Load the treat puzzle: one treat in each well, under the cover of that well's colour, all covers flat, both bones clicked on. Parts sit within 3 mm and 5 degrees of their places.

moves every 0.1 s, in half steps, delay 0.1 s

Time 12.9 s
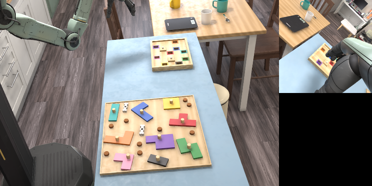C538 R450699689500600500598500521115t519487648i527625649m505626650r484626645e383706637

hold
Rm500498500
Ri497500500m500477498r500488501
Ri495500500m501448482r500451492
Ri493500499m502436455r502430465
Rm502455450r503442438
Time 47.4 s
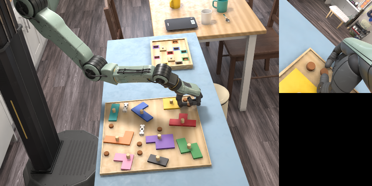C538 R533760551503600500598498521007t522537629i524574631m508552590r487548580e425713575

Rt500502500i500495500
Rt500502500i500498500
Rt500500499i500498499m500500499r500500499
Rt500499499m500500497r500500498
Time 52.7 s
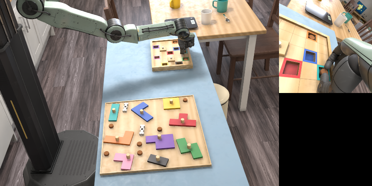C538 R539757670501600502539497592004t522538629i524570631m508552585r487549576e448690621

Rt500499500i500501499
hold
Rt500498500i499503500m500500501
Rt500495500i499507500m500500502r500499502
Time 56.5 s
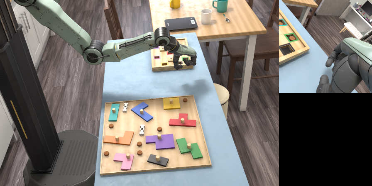C538 R533743602502600501594497535013t522533629i523579630m508552590r487548579e422706596

R491500398500534500500
R491502400500534500500
R489506403498534500500
R492512408498532500500
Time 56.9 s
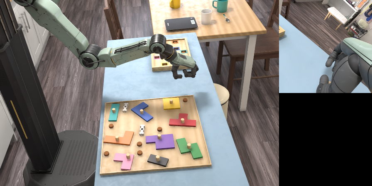C538 R531743579502600501600498509013t522533629i523579630m508552590r487548579e419707590

R493520414498530500500
R494532428498524500500
R495544442498520500500
R497544464498512500500
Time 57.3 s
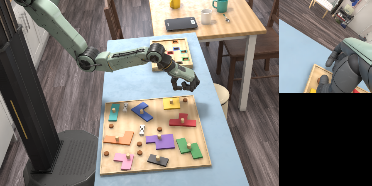C538 R530750562502600501599498489013t522533629i523579630m508552590r487548579e417708586

R499538486498504500500
R500522498
hold
R500500502
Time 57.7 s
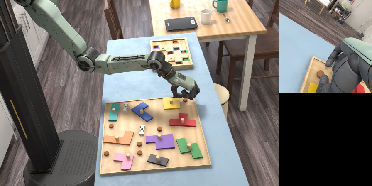C538 R530755560502600500599498487013t522533629i523579630m508552590r487548579e416708585

hold
hold
R500508500500502500500
R498516500
R498520502
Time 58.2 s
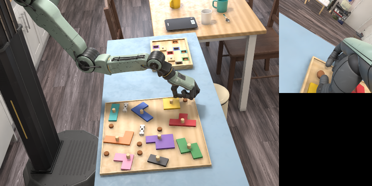C538 R530757560502600500599498486013t522533629i523579630m508552590r487548579e416708586

R500518502
R500510500
hold
hold
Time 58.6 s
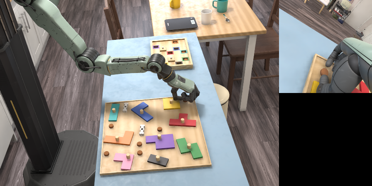C538 R529760560502600500599498486013t522533629i523579630m508552590r487548579e416709586

Rt500501500i500499500
Rt500504500i500496500
Rt500505500
Ri500495500
Ri500495500
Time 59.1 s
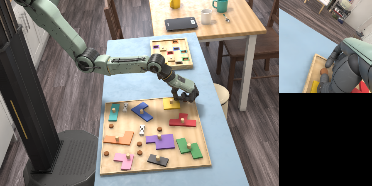C538 R529760560502600500599498486007t522538629i524575630m508552590r487548579e416709586

Rt500501500i500495500
Rt500502500i501495500
Rt500498500i500499500
Rt500499499i500499499m500500498r500500499
